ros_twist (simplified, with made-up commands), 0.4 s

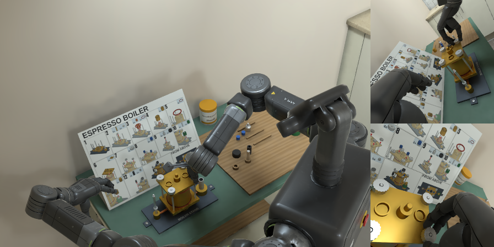R 443 -84 152, 3 -2 -100, 68 -73 4, 15, tips 11 32 124, 24 61 126, 6 62 125, -10 43 56, -22 42 51. L 596 195 208, -4 -28 -96, 10 95 -28, 96, tips 15 12 123, 21 -106 124, 4 -106 125, -13 -107 122, -28 -104 102. Base. Camera -147 727 1281, 45 -60 -66, -83 -56 -6

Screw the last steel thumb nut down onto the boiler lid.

right_twist: {linear: {x: 0.000, y: 0.000, z: 0.001}, angular: {x: -0.01, y: 0.00, z: -0.05}}
right_gripper: {position: 0.000}
right_thumb: {thumb_x: 0.003, thumb_y: 0.000, thumb_z: 0.000}
right_index: {index_x: 0.000, index_y: 0.000, index_z: 0.000}
right_middle: {middle_x: 0.000, middle_y: 0.000, middle_z: 0.000}
right_ring: {ring_x: 0.000, ring_y: 0.000, ring_z: 0.000}
right_little: {little_x: 0.000, little_y: 0.000, little_z: 0.000}
left_twist: {linear: {x: 0.001, y: 0.001, z: 0.000}, angular: {x: 0.00, y: 0.00, z: 0.00}}
left_gripper: {position: 0.096}
left_thumb: {thumb_x: 0.000, thumb_y: 0.000, thumb_z: 0.000}
left_index: {index_x: 0.000, index_y: 0.000, index_z: 0.000}
left_middle: {middle_x: 0.000, middle_y: 0.000, middle_z: 0.000}
left_ring: {ring_x: 0.000, ring_y: 0.000, ring_z: 0.000}
left_little: {little_x: 0.000, little_y: 0.000, little_z: 0.000}
cmd_vel: {linear: {x: 0.000, y: 0.000}, angular: {z: 0.000}}
